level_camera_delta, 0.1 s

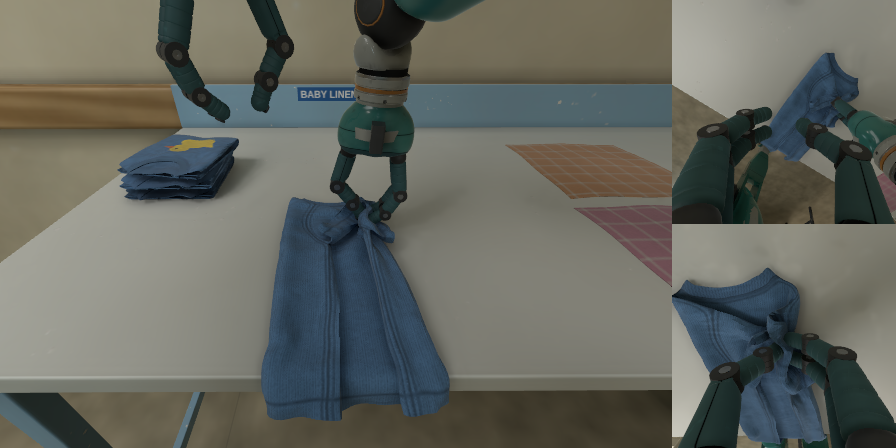R 42 227 364, -5 100 0, 99 5 -9, 0, tips 0 -7 143, 12 8 145, -12 8 145. L -94 65 309, 0 100 0, 82 0 57, 26, tips 0 22 146, 12 -21 147, -12 -21 146. Base. Head 0 34. Camera 1057, 0 56 83, 100 0 0

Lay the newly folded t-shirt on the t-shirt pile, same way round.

R499500500500500500504t500494501i500504501m500504501 L500500500500500500499t500500500i500500500m500500500 E500499
